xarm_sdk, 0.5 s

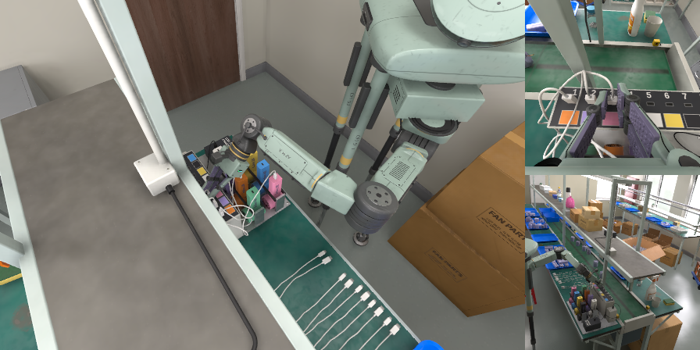R 400 -624 206, 46 -55 -70, -75 -67 3, 15. Base. Camera 831 -431 928, -57 -4 -82, -8 100 0
arm.set_servo_cartesian([399.7, -624.0, 206.3, 177.5, -45.8, -46.4])
arm.set_gripper_position(105)
base.move(0.0, 0.0, 0.0)

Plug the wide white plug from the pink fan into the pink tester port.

arm.set_servo_cartesian([399.7, -625.5, 207.4, 177.7, -44.2, -46.7])
arm.set_gripper_position(0)
base.move(0.0, -0.1, 0.0)
